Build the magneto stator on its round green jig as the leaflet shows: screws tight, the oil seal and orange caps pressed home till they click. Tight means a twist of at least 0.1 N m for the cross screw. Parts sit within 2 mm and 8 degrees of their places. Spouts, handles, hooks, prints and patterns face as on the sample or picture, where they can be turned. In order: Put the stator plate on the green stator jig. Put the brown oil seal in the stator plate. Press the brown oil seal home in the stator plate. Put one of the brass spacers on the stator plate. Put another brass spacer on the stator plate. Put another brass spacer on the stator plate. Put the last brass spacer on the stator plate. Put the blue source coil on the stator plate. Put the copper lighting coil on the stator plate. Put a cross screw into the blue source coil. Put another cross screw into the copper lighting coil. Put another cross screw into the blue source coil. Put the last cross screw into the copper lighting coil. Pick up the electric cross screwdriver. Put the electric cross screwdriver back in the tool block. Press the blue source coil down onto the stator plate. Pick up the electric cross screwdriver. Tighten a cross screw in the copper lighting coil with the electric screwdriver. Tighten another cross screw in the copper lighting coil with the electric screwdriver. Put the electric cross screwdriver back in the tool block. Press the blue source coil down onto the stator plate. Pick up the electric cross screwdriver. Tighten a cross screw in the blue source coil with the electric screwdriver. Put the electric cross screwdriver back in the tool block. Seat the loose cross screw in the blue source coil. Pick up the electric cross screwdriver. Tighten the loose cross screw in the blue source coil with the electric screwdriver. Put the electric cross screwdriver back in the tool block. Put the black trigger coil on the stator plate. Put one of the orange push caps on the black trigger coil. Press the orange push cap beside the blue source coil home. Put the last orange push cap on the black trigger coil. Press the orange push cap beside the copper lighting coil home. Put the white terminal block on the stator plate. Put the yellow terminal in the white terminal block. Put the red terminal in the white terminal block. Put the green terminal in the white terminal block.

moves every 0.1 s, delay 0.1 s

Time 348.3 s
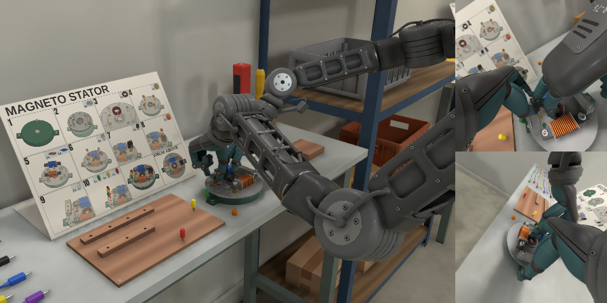C525 R511621492499600500419499441090t515496625i523597625m503605626r490540566e615550515 L488620483510599511574500432012t514473624i515434626m506456568r490460563e544590383

Ri501500500m501493499
Rm502495500
Rm502494500 Lm500500501
Rm502494500 L501502501
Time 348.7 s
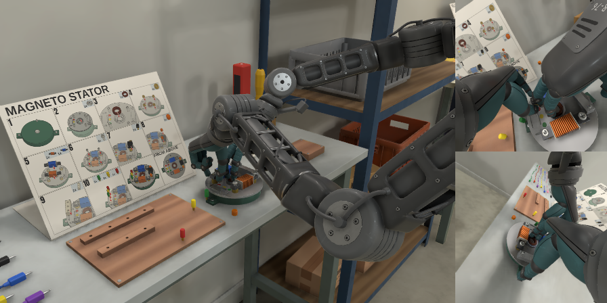C525 R511621492500600500419500441088t515496625i524597625m504601625r490540566e615550515 L488621483510599511574500432012t514472625i515435625m507456573r490460566e544590383

Rm503493500
hold
Rm503492501 L500500500
hold
R502495500m503491501e500493503 L501497500
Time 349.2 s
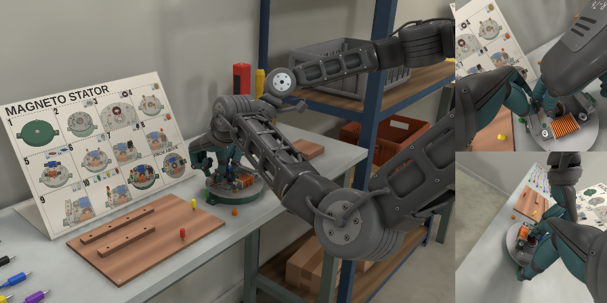C525 R511621492500600500419500441088t515496625i525597625m505600625r490540566e615550515 L488621483510599511574500432012t514472625i515435625m507457574r490460566e544590383

R502484500i499501500m503491500 L502491500499500501500
R508477504500501500500 L503488502498500502500
R518477510500504500500m499502500 L503489504497500502500
R529483515500506500500m498505500 L505491506497500503500
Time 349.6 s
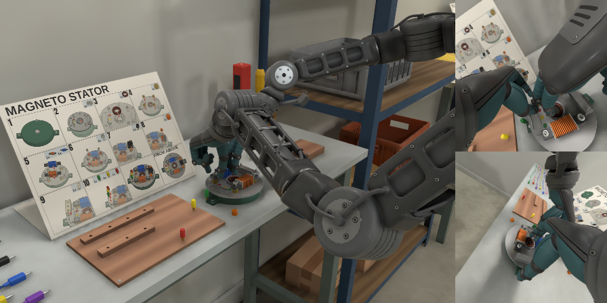C525 R513615493500600500418500442084t515496625i524598625m508592625r490540566e619544522 L489617483508599509574500432012t514472625i515435625m507457574r490460566e544589385

R535488517500507500500e535482534 L507493506496500504500
R535493515499507500500e533483529 L508497507496500504500
R529495512499506499500m500501500 L508499508495500504500
R519497508 L506500507496500503500
